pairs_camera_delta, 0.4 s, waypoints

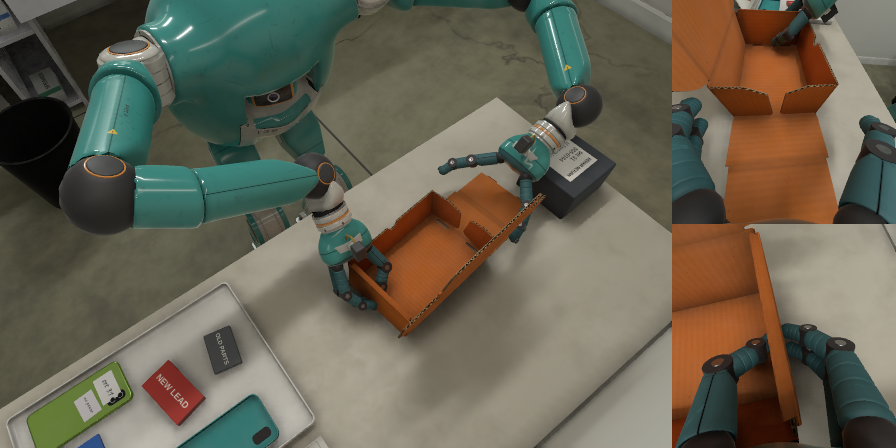R 59 128 814, 41 86 30, -84 48 -24, 4, tips 0 -15 144, 12 4 144, -12 7 145. L 251 -37 860, -69 70 19, -58 -69 42, 126, tips 0 89 136, 12 -89 137, -12 -89 137. Base. Camera 794, -5 -51 -86

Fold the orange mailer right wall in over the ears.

R: position x=-23 y=-16 z=+11 rotation rx=+0.5 ry=+5.0 rz=+8.4 grip=-4 thumb thumb_x=+0 thumb_y=+20 thumb_z=-10 index index_x=+0 index_y=-13 index_z=-7 middle middle_x=+0 middle_y=-17 middle_z=-8 | L: position x=+4 y=-32 z=-17 rotation rx=+7.4 ry=-11.8 rz=-8.2 thumb thumb_x=+0 thumb_y=-17 thumb_z=+10 index index_x=+0 index_y=+20 index_z=+11 middle middle_x=+0 middle_y=+19 middle_z=+10 | base forward=+0 left=+0 turn_left=+0.0
